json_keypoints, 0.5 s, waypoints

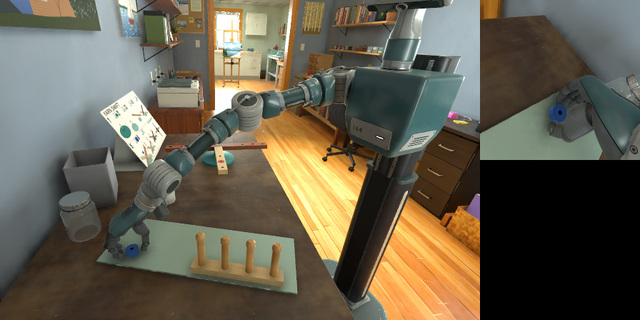R 780 -74 805, 0 -1 -100, 100 0 0, 43, tips 15 18 124, 21 76 125, 4 76 125, -13 77 122, -27 79 110. Base. Camera 712 452 1318, -37 -81 -46, -91 40 3
{"arm": {"points": [779.8, -72.7, 925.4, 747.9, -73.5, 805.4, 811.2, -73.6, 805.3], "thumb": [15.3, 17.7, 124.3], "index": [20.8, 76.2, 125.3], "middle": [3.9, 75.9, 125.0], "ring": [-12.6, 76.7, 122.0], "little": [-27.5, 79.1, 109.7]}, "base": [0.0, 0.0, 0.000]}

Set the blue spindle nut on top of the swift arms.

{"arm": {"points": [778.7, -74.4, 923.1, 747.0, -75.2, 803.0, 811.1, -74.7, 803.2], "thumb": [15.3, 17.3, 124.3], "index": [20.8, 76.1, 125.3], "middle": [3.9, 75.8, 125.1], "little": [-27.5, 79.2, 109.7]}, "base": [0.3, -0.7, -0.001]}
